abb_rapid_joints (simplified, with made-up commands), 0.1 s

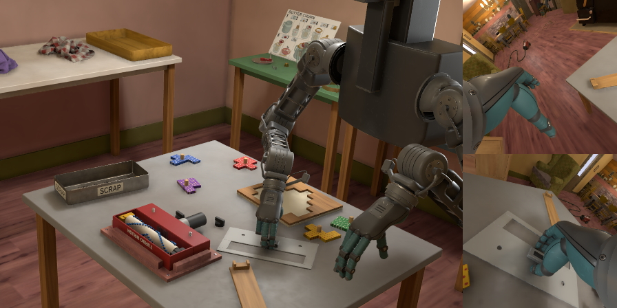R joints 1 37 -47 126 15 -61 17, 337 -56 18, -1 1 -100, 75 66 0, 40, tips 15 19 125, 24 74 126, 6 74 126, -10 40 67. L joints 7 43 16 122 45 -94 11, 480 417 263, 0 0 -100, -100 0 0, 96, tips 15 12 123, 21 -106 124, 4 -106 125, -13 -107 122. Torso joints 477. Base. Camera 1324 1178 947, -51 -76 -39, -84 54 6
T_ROB_R: MoveAbsJ [0.8,36.9,-47.1,126.1,15.4,-61.1,17.0], v10, fine, tool0;
T_ROB_R: g_MoveTo 40.5;
T_ROB_R: Set_thumb [15.0,18.8,124.5];
T_ROB_R: Set_index [23.8,74.2,125.8];
T_ROB_R: Set_middle [5.9,74.2,125.5];
T_ROB_R: Set_ring [-10.0,40.1,66.5];
T_ROB_L: MoveAbsJ [7.1,43.0,16.5,122.0,45.2,-94.2,10.7], v10, fine, tool0;
T_ROB_L: g_MoveTo 96.0;
T_ROB_L: Set_thumb [15.1,12.0,123.1];
T_ROB_L: Set_index [21.1,-105.7,124.2];
T_ROB_L: Set_middle [4.0,-106.2,125.3];
T_ROB_L: Set_ring [-12.5,-106.9,121.5];
Set_torso [477.0];
Set_base [0.0,0.0,0.0];

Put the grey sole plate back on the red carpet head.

T_ROB_R: MoveAbsJ [0.6,37.0,-47.2,125.8,15.1,-60.7,17.0], v20, fine, tool0;
T_ROB_R: g_MoveTo 21.8;
T_ROB_R: Set_thumb [15.0,30.7,124.5];
T_ROB_R: Set_index [23.8,68.2,125.8];
T_ROB_R: Set_middle [5.9,63.2,125.5];
T_ROB_R: Set_ring [-9.2,40.1,65.9];
